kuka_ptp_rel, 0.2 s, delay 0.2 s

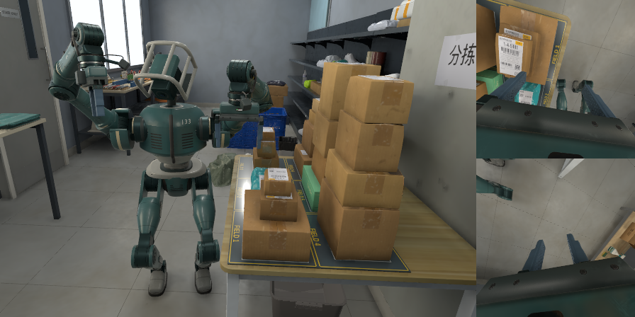R joints 137 26 -98 61 118 -111 -78, 488 -181 1123, 18 4 -98, 87 46 18, 44. L joints 126 23 -104 51 115 -112 17, 540 220 1037, -1 0 -100, -19 -98 0, 110. Torso joints 185. Base. Camera 1417 81 1307, -93 15 -34, 15 99 3

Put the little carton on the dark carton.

R: PTP_REL {A1 -0.01, A2 0.05, A3 0.00, A4 0.03, A5 0.00, A6 0.01, A7 -0.01}
L: PTP_REL {A1 -0.03, A2 -0.17, A3 0.07, A4 -0.15, A5 -0.03, A6 -0.05, A7 0.04}
